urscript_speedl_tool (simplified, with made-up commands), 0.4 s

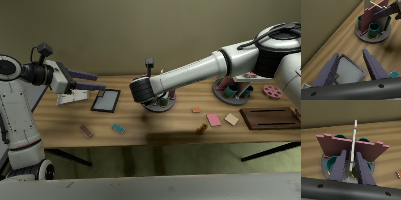R 33 440 390, 21 71 67, 96 0 -29, 25. L -221 378 361, 56 68 47, 65 0 -76, 62. Base. Camera 562, 0 81 58, 100 0 0

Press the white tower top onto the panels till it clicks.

right: speedl(in_tool([0.010, 0.002, -0.115, 0.02, 0.00, -0.02]), a=5)
right: rq_move(206)
left: speedl(in_tool([-0.082, -0.080, -0.018, 0.10, -0.01, -0.11]), a=5)
left: rq_move(144)
set_base([0.000, 0.000, 0.000])
